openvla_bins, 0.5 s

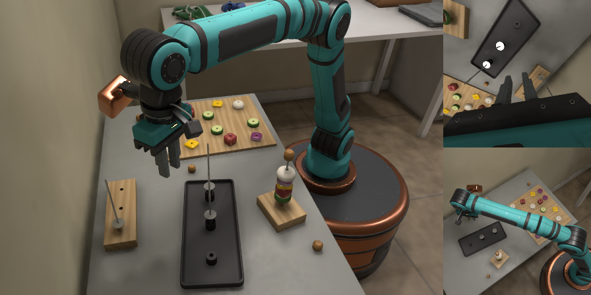R -103 37 680, 1 78 62, -54 53 -65, 22. Camera 660, 0 -78 -63

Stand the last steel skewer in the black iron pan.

98 129 124 128 182 171 51
